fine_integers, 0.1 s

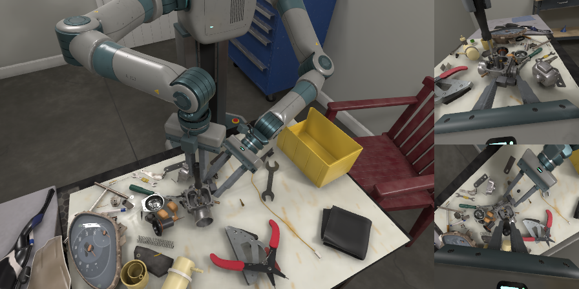R 685 -374 209, 0 0 -100, 73 69 0, 19. L 645 -316 50, 16 -84 -52, -98 -19 1, 54. Camera 1120 -538 815, -60 30 -74, 44 90 1
68486,-37374,20862,-12418,-28817,55,1902,64472,-31648,4958,17773,-14620,9885,5418

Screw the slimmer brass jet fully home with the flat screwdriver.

68394,-37492,20923,-12432,-28841,-33,0,64423,-31665,4906,17781,-14629,9858,4817
